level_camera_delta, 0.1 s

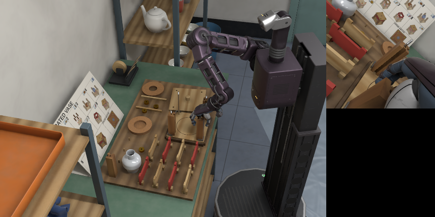R 118 1330 1370, -1 100 -2, -96 0 27, 44, tips 12 11 104, 20 68 105, 6 68 105, -8 34 51, -18 33 47. Base. Camera 1468, -3 67 74, 100 4 0

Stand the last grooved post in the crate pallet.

R500497500500500500501t500500500i500500500m500500500r500501503l501500502 B500500500
